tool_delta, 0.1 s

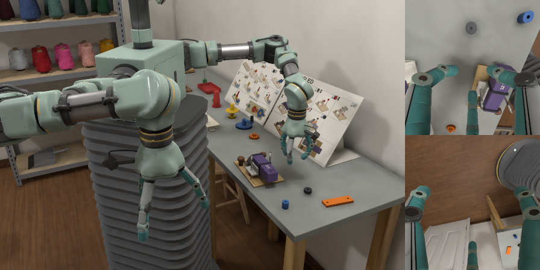R -91 439 572, 0 100 0, 37 0 93, 142, tips 0 -82 147, 71 41 147, -71 41 147. L 301 621 1083, 1 100 0, -51 0 -86, 54, tips 0 35 147, 30 -18 147, -30 -17 147. Base. Camera 732, -1 44 90, 100 3 0

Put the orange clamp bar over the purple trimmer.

R499499501500500500500 L502500501500500500501t500500500i500500500m499500500 B526478502
